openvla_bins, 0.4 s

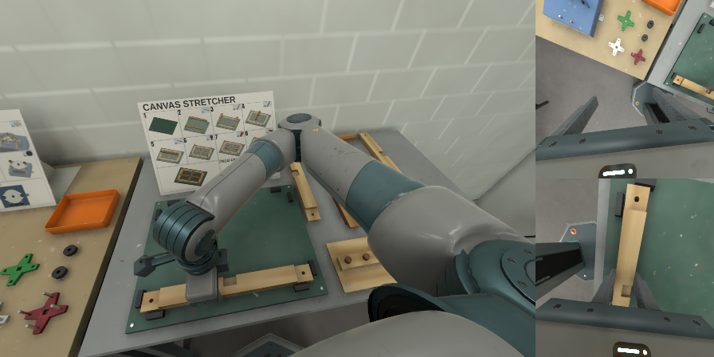R -120 257 502, 0 69 72, -17 -71 68, 39. L -512 183 186, 0 69 72, 75 -48 45, 128. Base. Head -25 46. Camera 564, 0 -69 -72

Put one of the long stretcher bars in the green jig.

129 131 128 128 128 128 58 128 128 128 128 128 128 255 128 128 128 128 128
